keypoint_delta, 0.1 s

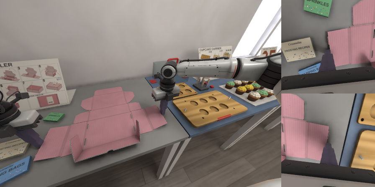R 127 412 373, 3 100 0, 96 -3 29, 0. L -439 412 196, -2 100 -1, 95 2 30, 0. Base. Camera 440, 0 60 80, 100 0 0

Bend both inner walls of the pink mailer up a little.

R495496498490500497499500500 L504496501505500502505500502 B500500500
